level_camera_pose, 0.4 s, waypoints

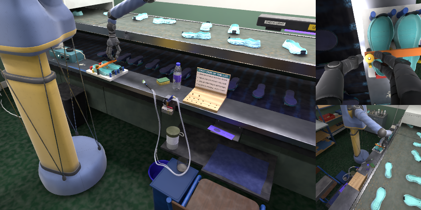R -388 696 1843, -1 100 0, -68 -1 -73, 27, tips 0 -25 177, 15 24 178, -15 24 178. Base. Camera 1562, 0 55 83, 100 -1 0
R403674711499600500432499427027t500500500i500500500m500500500 B500500500

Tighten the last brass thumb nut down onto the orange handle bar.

R402674711499600500505500400027t500499500
